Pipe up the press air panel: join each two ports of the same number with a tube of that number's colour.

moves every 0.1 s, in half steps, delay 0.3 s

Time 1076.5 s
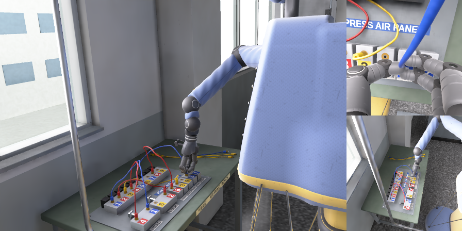C516 R510681610484599501547507588000t500491654i515508655m485502657e595541672

R503488495
R501490496t500507496
hold
Rt500508495i500491497
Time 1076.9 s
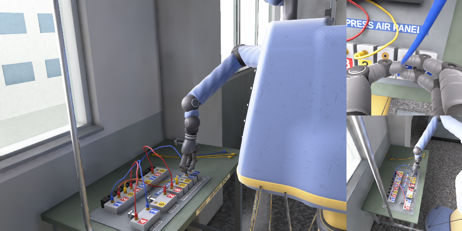C516 R510679611485599500547507588000t500491658i515508659m485502658e595539672

hold
R501496496i500492497
Rt500503497i500497498m500502499
Rt500494499i500506500m500511501
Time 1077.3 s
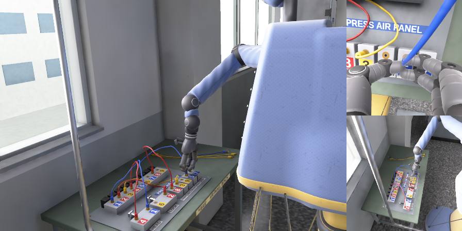C516 R510679611485599500547507588000t500490658i515507660m485502658e595539672

Rt500488500i500512500m500517501
Rt500487501i500513501m500515502
Rt500492501
hold
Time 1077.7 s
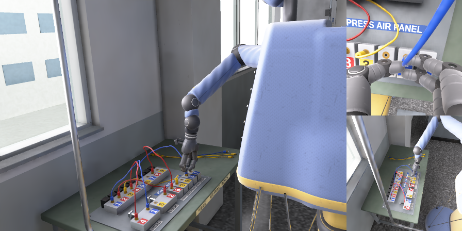C516 R510678610485599500547507588004t500485658i515512659m485511659e595539672

Ri500501500
hold
Rt500501500
R503494497
